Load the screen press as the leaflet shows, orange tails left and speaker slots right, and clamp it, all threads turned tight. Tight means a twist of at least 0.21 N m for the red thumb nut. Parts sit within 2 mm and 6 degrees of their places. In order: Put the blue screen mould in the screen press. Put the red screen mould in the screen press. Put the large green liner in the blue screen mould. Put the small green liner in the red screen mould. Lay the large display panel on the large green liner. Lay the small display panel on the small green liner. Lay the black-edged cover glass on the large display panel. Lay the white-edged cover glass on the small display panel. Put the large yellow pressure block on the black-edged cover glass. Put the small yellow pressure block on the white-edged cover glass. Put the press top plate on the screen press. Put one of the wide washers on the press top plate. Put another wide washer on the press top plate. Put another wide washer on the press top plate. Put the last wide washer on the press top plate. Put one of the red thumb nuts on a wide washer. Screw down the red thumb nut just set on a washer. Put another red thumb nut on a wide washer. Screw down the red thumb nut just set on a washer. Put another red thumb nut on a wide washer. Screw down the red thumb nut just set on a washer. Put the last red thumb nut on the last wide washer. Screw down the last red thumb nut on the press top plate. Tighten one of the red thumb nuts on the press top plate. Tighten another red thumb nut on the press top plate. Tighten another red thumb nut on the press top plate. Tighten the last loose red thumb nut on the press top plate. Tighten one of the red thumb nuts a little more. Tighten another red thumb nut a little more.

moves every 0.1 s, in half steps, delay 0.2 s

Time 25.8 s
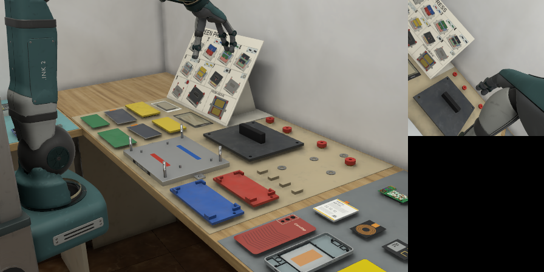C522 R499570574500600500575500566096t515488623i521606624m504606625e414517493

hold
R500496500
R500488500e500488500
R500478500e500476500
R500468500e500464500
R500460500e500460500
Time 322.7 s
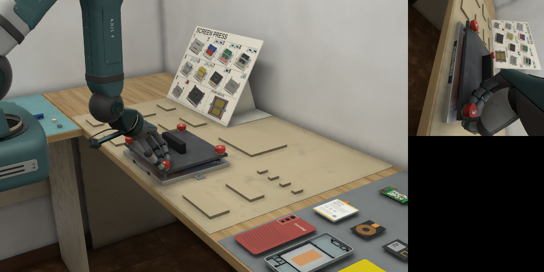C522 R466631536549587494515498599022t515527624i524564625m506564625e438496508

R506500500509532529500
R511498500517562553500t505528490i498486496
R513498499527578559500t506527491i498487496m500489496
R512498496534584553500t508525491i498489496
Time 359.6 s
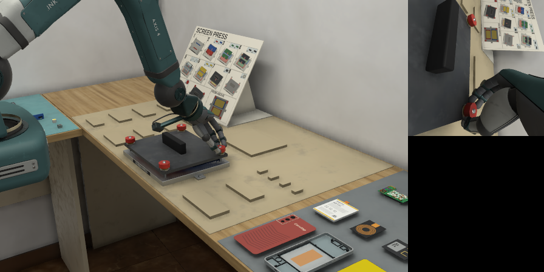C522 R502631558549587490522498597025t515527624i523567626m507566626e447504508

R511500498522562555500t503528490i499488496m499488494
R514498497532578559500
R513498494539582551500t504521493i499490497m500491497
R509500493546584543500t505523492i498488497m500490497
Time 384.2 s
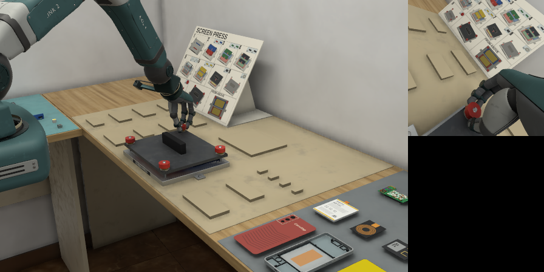C522 R474632603491599511565498576018t504531622i524561624m507565625e434513525

R505506487541548528500t523516495
R501506498517518511500t512511498i498493498m499492497
Rt505502500i499497499m499497499
R499504504500500500500t499497501i500501500m500501500
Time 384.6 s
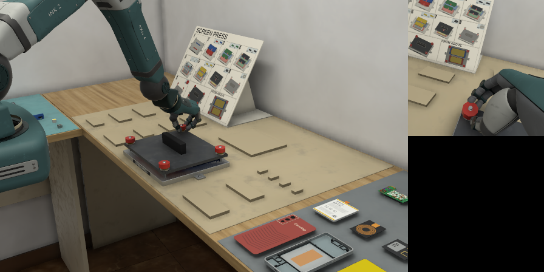C522 R475631601480586548591499541015t504535620i524565625m507565625e436513524

R499504504498498499500t499495501i501503500m500503500
R499504504493494495500t500494501i500504500m500504500
R497502508473468481500i500503500
R498500512451438465500t501494501
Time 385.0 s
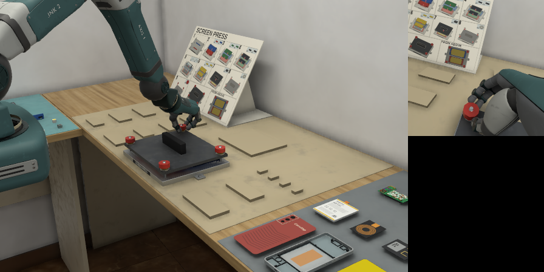C522 R475631602480586547591499541018t501534620i524567625m506567625e436513524

R495498513446422455500
R492496510454416451500t501497501
R490498505467416445500t506497502
R489500502477416440500t509497503m500501500
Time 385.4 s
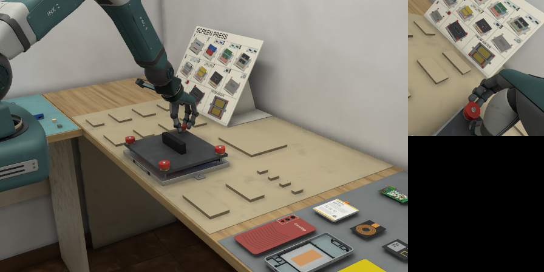C522 R475632603493599508562498579027t502528621i524569625m506569625e435513524

R485502499485418432500t509498502
R486504497493426431500t507499501
R491504497498456454500
R496502499497484484500
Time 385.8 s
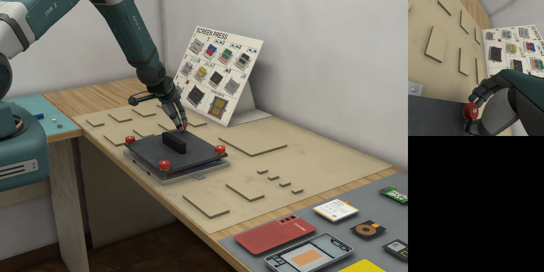C522 R474632602539592501503497600030t511524624i524569625m506570625e432512526

R500502500499498497500t501500500
hold
hold
Rt501504500i500495500m500495500
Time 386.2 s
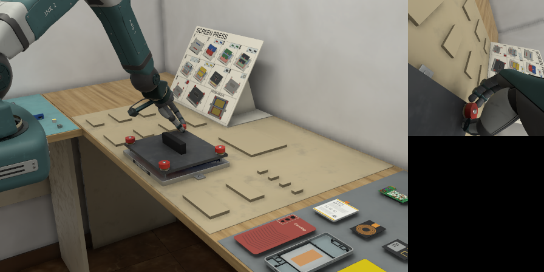C522 R474632603551586507489499599031t514524624i524569625m506570625e431512526

R499500497
Ri500495500m500495500
R500500500500506506500t500503501i499499500m500499500
R506500502502534535500t501504499i499496499m500496498
R512498502503562561500t502516495i498491497m500491496
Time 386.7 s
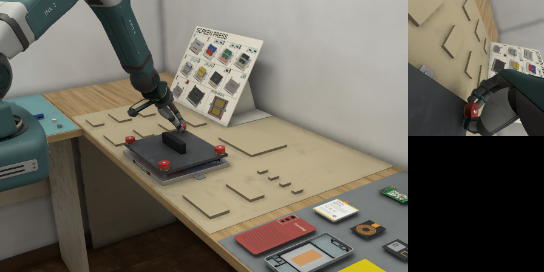C522 R474632602551586507489499599024t515527624i525566626m506567626e431512526

R515498501511578568500t504526490i498486495m499486494
R512498496519584563500t505519494i498490497m499490496
R511498493530584556500
R510500491539584551500t511520493i498490497m500489496
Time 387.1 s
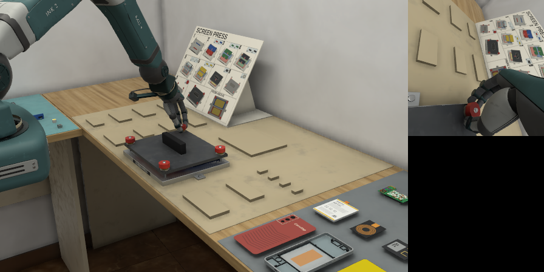C522 R474632603516599497530498596020t511529623i524563625m506565625e433513525

R509502486552584549500t515522493i498490497m500487496
R508506484559576543500t516522493m499485495
R507506486541548528500t514520493
Rt511514496i498493497m499487495
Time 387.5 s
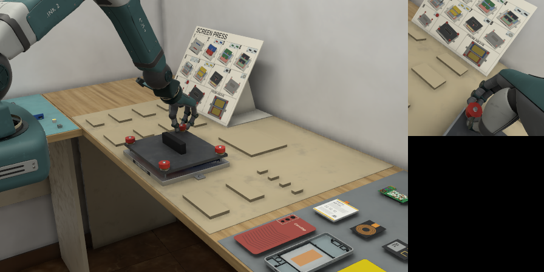C522 R474632603483594528581497559019t508531623i524561625m507567625e435513524

Rt504504500i499495499m500496499
R503504497t499499500i500499499m501502500
R503502497498500499500t499496500i500501499m500504500
R503502499493494495500t499495500i499502499m500505500
